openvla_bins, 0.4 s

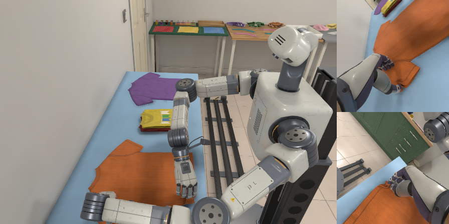R 81 316 942, 1 87 50, 25 48 -84, 0, tips 15 52 120, 25 56 126, 4 51 123, -12 49 122, -28 51 109. L -208 375 879, -4 84 54, 8 54 -84, 62, tips 15 -8 124, 21 -85 125, 4 -85 125, -12 -86 122, -28 -88 109. Base. Camera 816, 1 -84 -55

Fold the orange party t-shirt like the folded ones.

128 128 128 128 128 128 0 128 128 128 128 128 128 128 128 128 128 128 128 128 128 128 128 131 130 128 128 128 165 128 128 128 128 128 128 128 128 128 128 128 128 128 128 128 128 128 128
